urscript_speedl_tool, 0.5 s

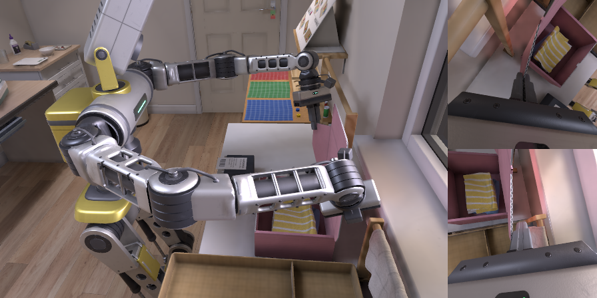R 259 542 537, 35 82 45, 93 -34 -11, 0. L 268 536 926, 14 92 -36, -95 2 -31, 2. Base. Camera 810, -3 55 83, 100 6 0

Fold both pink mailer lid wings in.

speedl(in_tool([0.004, -0.034, -0.006, 0.01, 0.14, 0.02]), a=5) # right
rq_move(255) # right
speedl(in_tool([0.004, 0.024, 0.001, 0.11, -0.01, -0.30]), a=5) # left
rq_move(248) # left
set_base([0.000, 0.000, 0.000])
